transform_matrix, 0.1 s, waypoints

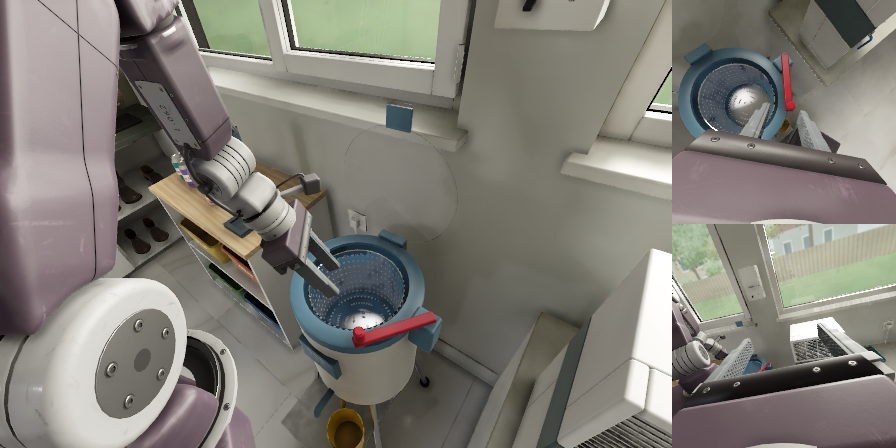R 372 -68 1351, 25 96 -13, 97 -25 0, 110. L 104 463 1002, 42 10 -90, 32 -95 4, 48. Camera 277 175 1438, -33 65 -68, 93 34 -12
right matrix: 0.034 0.967 0.253 0.372 0.120 -0.255 0.959 -0.068 0.992 -0.003 -0.125 1.351; gripper: 0.110
left matrix: 0.849 0.320 0.421 0.104 0.306 -0.946 0.104 0.463 0.431 0.041 -0.901 1.002; gripper: 0.048

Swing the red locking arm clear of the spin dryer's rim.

right matrix: 0.035 0.967 0.253 0.372 0.119 -0.255 0.959 -0.068 0.992 -0.003 -0.124 1.351
left matrix: 0.840 0.352 0.413 0.119 0.338 -0.935 0.108 0.443 0.424 0.049 -0.904 0.934
